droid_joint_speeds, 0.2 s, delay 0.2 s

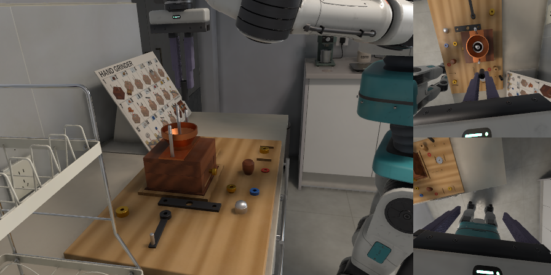R joints 128 13 -84 99 -51 97 -90, 305 7 347, 0 0 -100, 0 -100 0, 128. L joints 103 64 -83 88 95 -108 -41, 466 406 244, 1 -1 -100, 92 40 0, 16. Torso joints 394. Base. Camera -36 998 415, 56 -74 -38, -81 -58 -5

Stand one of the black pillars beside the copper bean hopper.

[0.00, 0.00, 0.00, 0.00, 0.00, 0.00, 0.00, 0.00, -0.02, 0.06, 0.00, 0.06, 0.00, 0.02, -0.01, 1.00, 0.000, 0.000, 0.000, 0.00]
